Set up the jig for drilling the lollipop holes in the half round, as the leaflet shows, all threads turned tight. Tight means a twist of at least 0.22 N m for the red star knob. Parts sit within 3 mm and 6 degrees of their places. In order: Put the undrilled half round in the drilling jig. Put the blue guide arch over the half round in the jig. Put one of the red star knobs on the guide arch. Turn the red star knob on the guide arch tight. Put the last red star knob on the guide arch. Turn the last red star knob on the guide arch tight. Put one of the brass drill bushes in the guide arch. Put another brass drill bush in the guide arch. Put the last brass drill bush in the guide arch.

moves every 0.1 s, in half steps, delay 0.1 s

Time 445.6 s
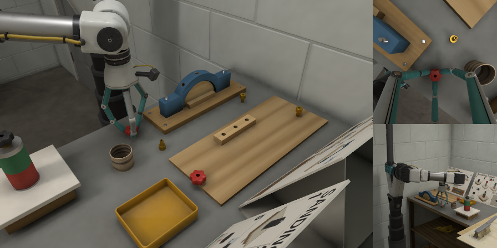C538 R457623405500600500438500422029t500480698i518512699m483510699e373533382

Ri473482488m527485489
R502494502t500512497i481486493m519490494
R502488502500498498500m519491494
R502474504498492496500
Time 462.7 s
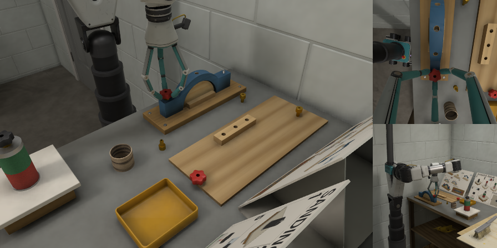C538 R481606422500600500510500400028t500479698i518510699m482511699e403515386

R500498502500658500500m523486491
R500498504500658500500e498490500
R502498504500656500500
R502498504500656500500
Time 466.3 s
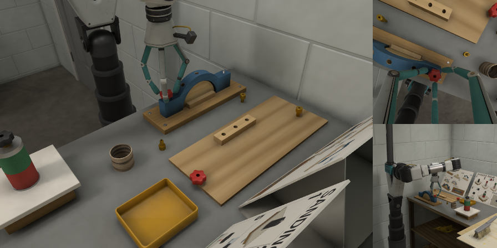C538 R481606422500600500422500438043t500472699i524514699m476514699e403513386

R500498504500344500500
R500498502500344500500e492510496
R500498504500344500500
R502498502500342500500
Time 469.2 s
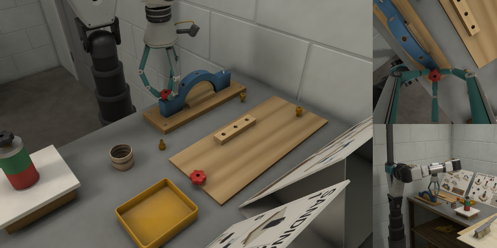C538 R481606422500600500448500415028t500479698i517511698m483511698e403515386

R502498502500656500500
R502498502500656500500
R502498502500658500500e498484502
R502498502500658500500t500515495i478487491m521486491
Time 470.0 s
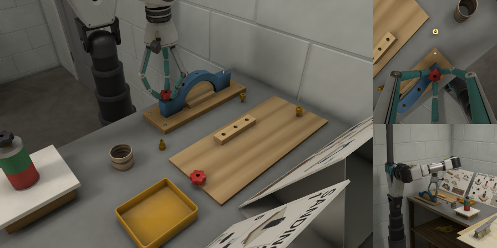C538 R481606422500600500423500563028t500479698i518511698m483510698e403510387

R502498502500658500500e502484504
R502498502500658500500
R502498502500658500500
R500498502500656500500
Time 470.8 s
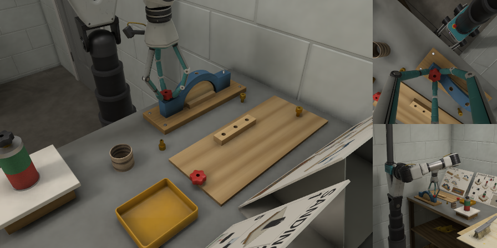C538 R481606422500600500570500571029t500478698i518511698m483510698e405504388

R500498502500450500500t500499500i501501500m499501500
R500498502500392500500t500498500i501501500m498500500
R500498502500360500500t500498500i502501500m498501500
R500498504498348500500
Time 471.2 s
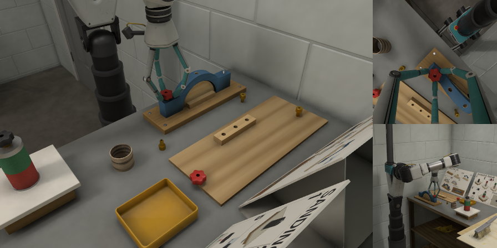C538 R481606422500600500551500586034t500476698i520512699m480511699e404505388

R500498504498344500500t500500499e494518494
R500498504498342500500t500499500i502501500m497502500
R500498504500342500500t500498501
R500500502500344500500t500497502m497502501
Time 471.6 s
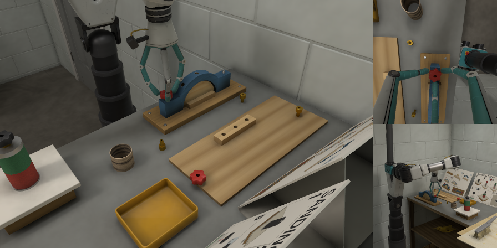C538 R481606422500600500469500595039t500475698i523513699m478513699e404508387

R502498502500344500500t500498501i501501500e496516496
R500498502500344500500
R502498504500344500500
R500498504500344500500
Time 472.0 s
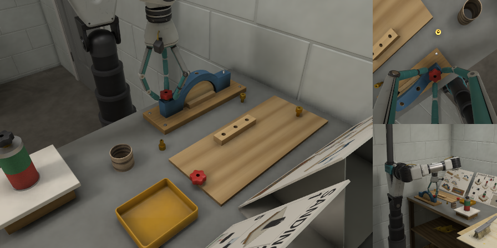C538 R481606422500600500408500539043t500472699i524514699m475514700e403511386

R500498502500344500500
R500498502500342500500e492510496
R500498502500342500500
R502498502500342498500
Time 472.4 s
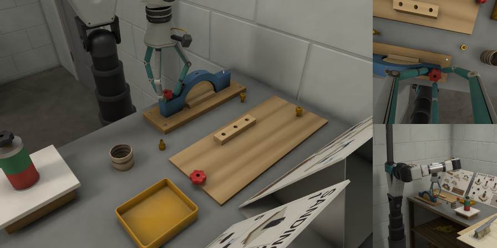C538 R481606422500600501410500456044t500472699i524514699m475514700e403513386

R502498504500344498500
R500498504500344500500
R500498504500344500500e496506498
R500498502500344500500
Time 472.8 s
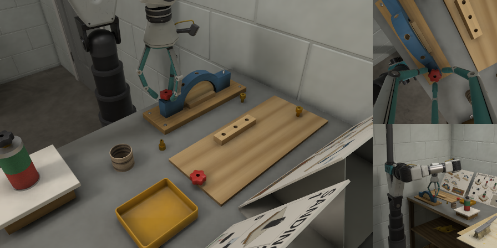C538 R481606422500600500474500403044t500472699i524514699m475514700e402515386

R502498502500344500500
R500498502500344500500
R500498502500342500500
R500498502500342500500
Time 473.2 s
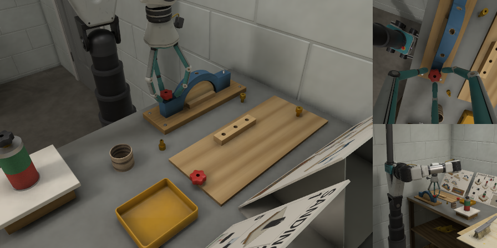C538 R481606422500600500556500417044t500472699i524514699m475514700e402516385

R500500504500342500500e496506498
R500500504500368500500t500505500i496497500m505497500
R502498504500410500500t500511500i491495500m510494500
R502498504500452500500t500501500i499499500m502499500
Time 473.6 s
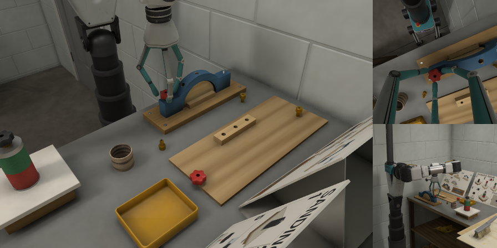C538 R481606422500600500599500483037t500475699i522513699m478513700e402517385

Rt500505498i493496498m507496497
Rt500513496i485490495m517491494
Rt500514496i484490495m517491494
Ri485491495
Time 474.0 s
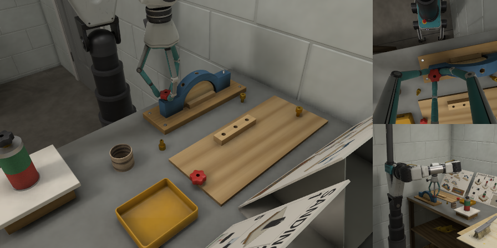C538 R481606422500600500600500497029t500478699i518510699m482510699e402518385

Rm516491494
R500496502498508500500t500516495i481489493m520489493
R500496502498544500500t500523492i472484488m529484488
R500498502498588500500t500524491i471483486m531483486
R500498504500624500500t500525491i469482486m531481486
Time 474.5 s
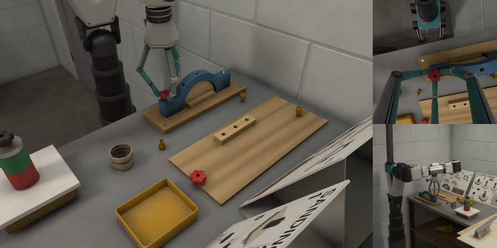C538 R481606422500600500600500492028t500479698i518510699m483511699e402517385

R502496504500640500500i467483485e498492500
R502496504500646500500t500525491m531479485
R502496504500646500500t500526490i466482484m532479484
R502498504500648500500i466481484m533479484
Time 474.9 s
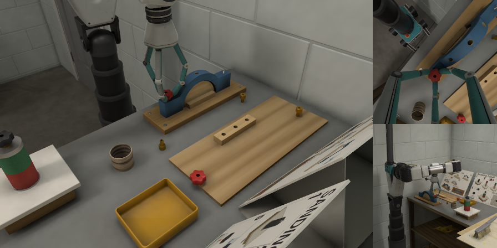C538 R481606422500600500571500429028t500480698i518510698m483511699e402517385

R502496502500648500500t500530489i462479481m537477481
R502496502500648500500e498492500
R502496502500648500500
R502496502500648500500
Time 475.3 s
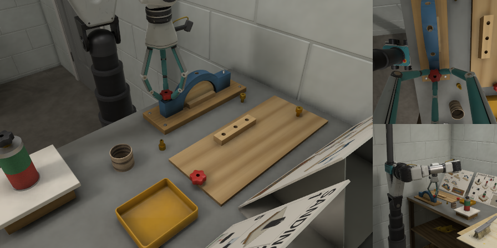C538 R481607422500600500498500400027t500480698i517510698m483511699e403516386

R500496502500648500500e496490500
R500496502500648500500
R500496502498648500500
R502498502498646500500e498486500
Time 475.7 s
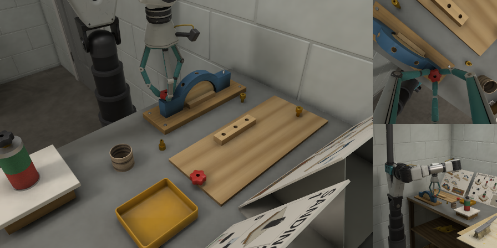C538 R481607422500600501426500432027t500480698i517510698m483511699e403514386

R502498502500646500500
R502496502500648500500
R500496502500648500500
R500496502500648500500t500529489i461479480m537475480e498484502
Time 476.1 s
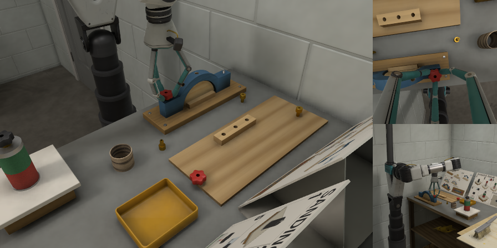C538 R481607422500600500400500506027t500480698i517511698m483511699e403512386

R500498504500648500500
R500496504500648500500
R500498504500648500500
R500498504500648500500e502484504
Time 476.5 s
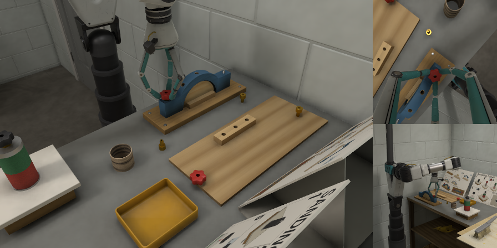C538 R481607422500600500435500576027t500480698i518510698m483511699e403510387

R500496502500644500500
R500496502500626500500i458484480m533473481
R498496502500600500500i455488480m529469482
R498496504500564502500i454491480m526465482
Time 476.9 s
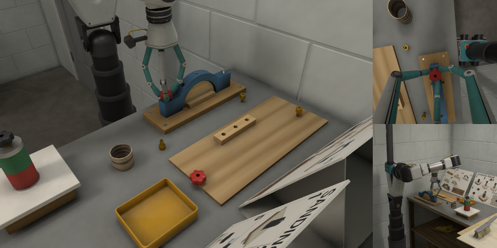C538 R482607422501600500507500600028t500480698i522504698m489516698e404507387

Ri453493480m525463482
R504496504500514500500i455497481m525460481
Ri455499482m525458481
Rt501529489i455500482m524457480
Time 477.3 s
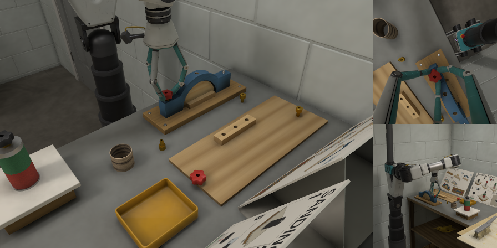C538 R481607422500600500534500594027t500480698i519501697m489517698e404506387

R504496502t501529489i455502482m523456480
Rt500515495i477498492m514477492
Rt500499500i500499500m501500500
Ri501500500m499500500
Rt500499500i500502500m498500500
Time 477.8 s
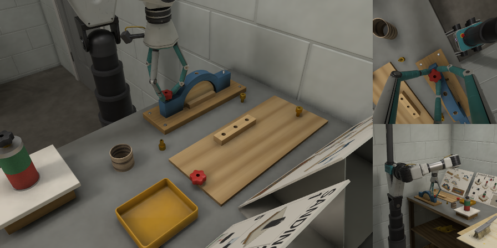C538 R481607422500600500534500594030t500478698i521500698m489519698e404506387

Rt500499500i500503500m497500500
Rt500498500m497501500
Rt500497500i501503500m497501500
hold
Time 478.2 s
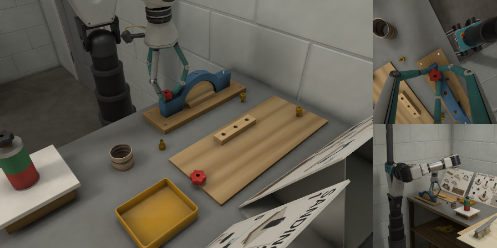C538 R481606422500600500535500594035t500476698i523503698m486519698e404506387

Rt500501500i500502499
hold
Ri499500500
hold
R500492502
R500486502
R504474492496492498500
R507460476492482492500
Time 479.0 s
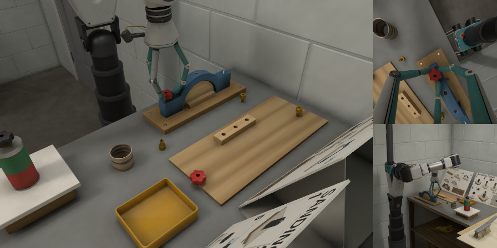C538 R481606422500600500535500594036t500477698i524505698m484520698e404506387

R516450447486466486500t500496500i503505500m494500500
R523450417477450479500t500495501i502508501m492498501
R530462391471436477500t500495501i502508501m493497501e438484490
R536478375465426477500i500505501m496497501e442494490
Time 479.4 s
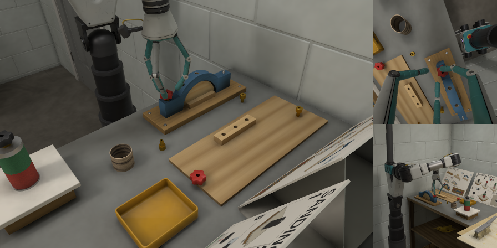C538 R484599415507600495521504598042t500473698i526509698m479519699e400503387

R539494365467422485500m498498500
R543508360474422495500m498499500
R545520360484422509500m499499500
R547530362493424520500
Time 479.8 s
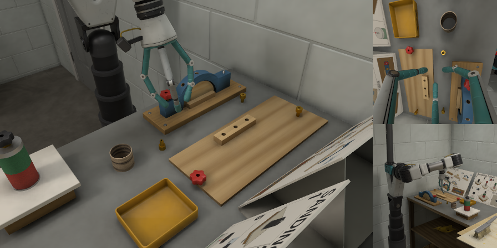C538 R490597393521597484481520596046t500471699i526514699m475516699e392503385

R545536370501428528500
R544542382507432532500
R539544401511440530500
R531546419513448526500
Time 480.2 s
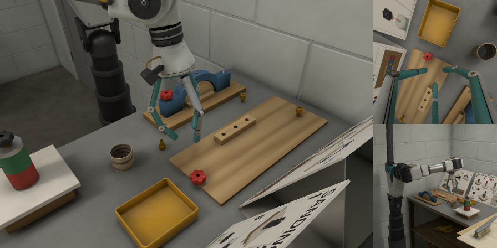C538 R497603372513599491443515581046t500471699i526514699m474515699e401513385

R524540441511458520500
R515528461506470514500
R509516480502480508500
R504506490
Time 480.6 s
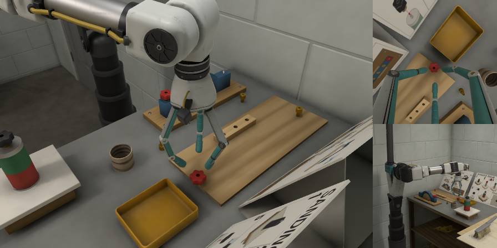C538 R501610361501600500423501564046t500471699i526514699m474515699e416522390

hold
hold
hold
R500498504
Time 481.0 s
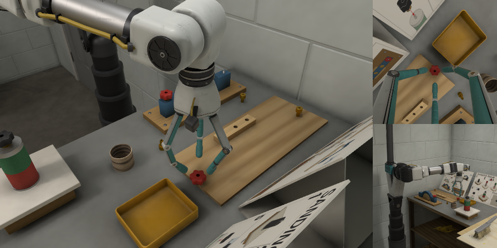C538 R501611359500600500420500560046t500471699i526514699m474515699e418524391

R500500504
R500506504
R500514502
R500528504500502500500
R500538504t500502500i498499500m502499500
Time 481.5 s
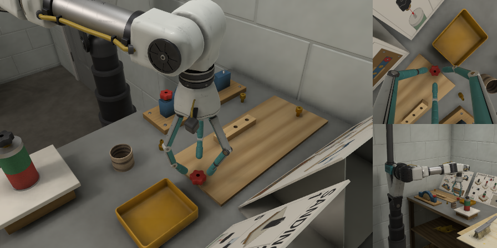C538 R501613359500600500420500561046t500471699i526514699m474515699e418524391

R500542504t500504500i494497499m505497499
R500538504t500501500i498500500m501499500
R500528504t500504500i496498500m504498500
R500518504t500504501i497498501m503498501
